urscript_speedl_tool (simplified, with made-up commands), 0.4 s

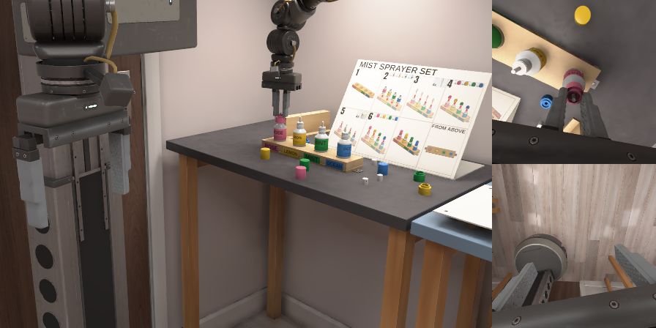R -181 217 571, 0 100 0, -52 0 -86, 110. L 109 331 1616, 0 100 0, -85 0 52, 20. Base. Camera 447, 0 29 96, 100 -1 0

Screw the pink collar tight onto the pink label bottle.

right: speedl(in_tool([0.000, 0.000, 0.000, 0.00, 0.00, 0.00]), a=5)
right: rq_move(0)
left: speedl(in_tool([-0.002, 0.000, 0.003, 0.02, -0.01, 2.09]), a=5)
left: rq_move(255)
set_base([0.000, 0.000, 0.000])
